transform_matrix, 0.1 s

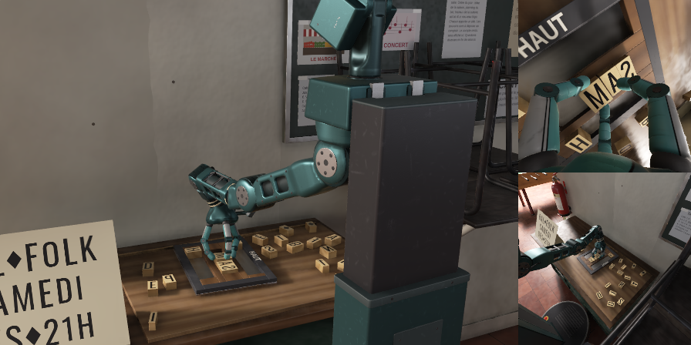R 578 64 60, -37 10 -92, -34 91 23, 50, tips 0 -35 153, 26 15 151, -31 18 153. Base. Camera -847 669 765, 86 -43 -28, -45 -89 1
matrix: -0.864 -0.342 -0.369 0.578 -0.402 0.910 0.098 0.064 0.303 0.233 -0.924 0.060; gripper: 0.050; thumb: 0.000 -0.035 0.153; index: 0.026 0.015 0.151; middle: -0.031 0.018 0.153
base: 0.000 0.000 0.000

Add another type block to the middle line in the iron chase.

matrix: -0.862 -0.341 -0.375 0.577 -0.388 0.920 0.055 0.066 0.327 0.193 -0.925 0.056; gripper: 0.035; thumb: 0.000 -0.031 0.152; index: 0.025 0.015 0.151; middle: -0.026 0.013 0.152
